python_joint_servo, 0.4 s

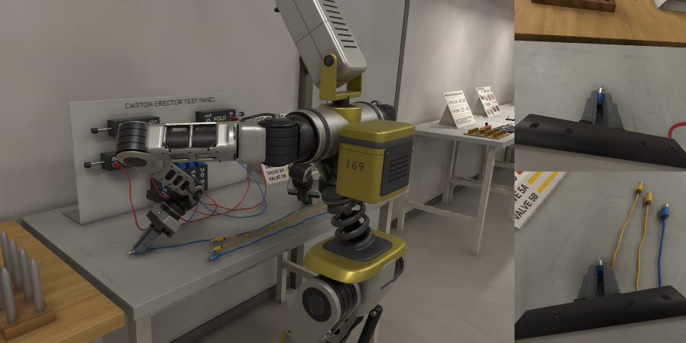R joints 81 42 -124 127 43 -107 160, 337 -287 18, 31 -64 -71, -90 -43 0, 13. L joints 89 46 -128 110 -130 94 -29, 407 355 16, 19 68 -70, 96 -27 -1, 12. Torso joints 443. Base. Camera -539 887 526, 67 -69 -27, -72 -70 2
right.servo_j([1.420, 0.737, -2.161, 2.223, 0.749, -1.861, 2.797])
right.gripper.move(0.013)
left.servo_j([1.561, 0.799, -2.226, 1.926, -2.274, 1.639, -0.511])
left.gripper.move(0.012)
torso.move(0.443)
base.move(0.000, 0.000, 0.000)

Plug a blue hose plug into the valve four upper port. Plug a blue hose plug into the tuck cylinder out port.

right.servo_j([1.540, 0.711, -2.022, 2.313, 0.949, -1.933, 2.722])
right.gripper.move(0.000)
left.servo_j([1.696, 0.852, -2.230, 2.108, -2.317, 1.665, -0.645])
left.gripper.move(0.000)
torso.move(0.441)
